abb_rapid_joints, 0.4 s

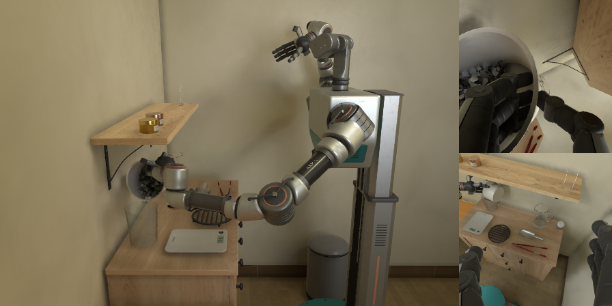R joints 74 112 2 117 -50 92 -80, 226 -381 667, 82 22 -54, 34 -93 13, 126, tips 0 -75 145, 23 74 147, 0 74 147, -23 74 147. L joints 49 32 -46 67 -47 41 -116, 754 130 287, 47 -88 -8, -46 -32 83, 0, tips 0 7 141, 23 -11 145, 0 -8 145, -23 -8 145. Torso joints 737. Base. Camera 440 1442 677, 3 -97 -26, -100 -3 -1
T_ROB_R: MoveAbsJ [74.1,111.9,2.0,117.0,-50.4,91.8,-80.5], vmax, fine, tool0;
T_ROB_R: g_MoveTo 126.1;
T_ROB_R: Set_thumb [0.0,-75.3,145.1];
T_ROB_R: Set_index [23.0,73.6,146.7];
T_ROB_R: Set_middle [0.0,73.6,146.7];
T_ROB_R: Set_ring [-23.0,73.6,146.7];
T_ROB_L: MoveAbsJ [48.7,31.8,-46.2,66.7,-47.2,41.4,-116.4], vmax, fine, tool0;
T_ROB_L: g_MoveTo 0.0;
T_ROB_L: Set_thumb [0.0,7.0,141.4];
T_ROB_L: Set_index [23.0,-10.7,145.3];
T_ROB_L: Set_middle [0.0,-7.5,144.5];
T_ROB_L: Set_ring [-23.0,-8.0,145.1];
Set_torso [736.7];
Set_base [0.0,0.0,0.0];

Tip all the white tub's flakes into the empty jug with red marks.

T_ROB_R: MoveAbsJ [74.1,111.8,2.0,117.0,-50.4,91.9,-80.5], vmax, fine, tool0;
T_ROB_L: MoveAbsJ [46.3,30.3,-42.7,65.1,-43.3,43.4,-119.1], vmax, fine, tool0;
T_ROB_L: Set_thumb [0.0,-13.0,129.4];
T_ROB_L: Set_index [23.0,6.2,137.6];
T_ROB_L: Set_middle [0.0,4.5,138.0];
T_ROB_L: Set_ring [-23.0,2.1,140.4];
Set_base [0.0,0.2,0.0];
